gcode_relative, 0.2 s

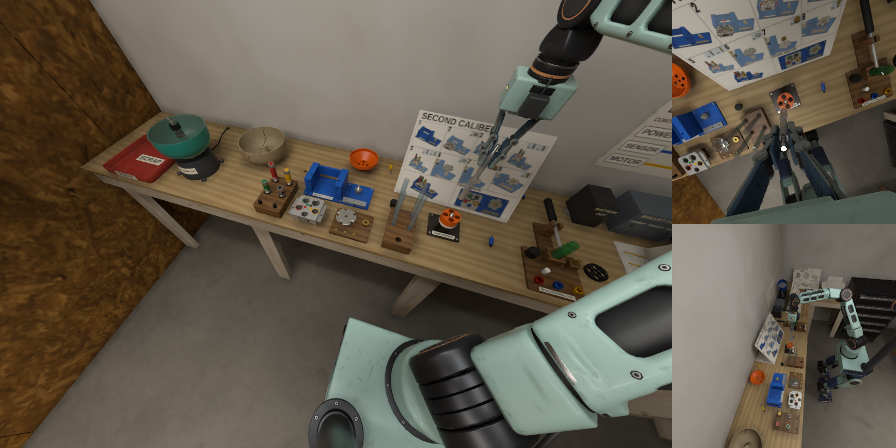R 532 -59 317, -1 1 -100, -12 -99 -1, 13. Base. Camera -11 157 678, 54 18 -82, 32 -95 0

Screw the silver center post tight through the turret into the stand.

G91 G1 X6.7 Y-8.1 Z-41.3 A0.4 B0.1 C-0.5 S0.0
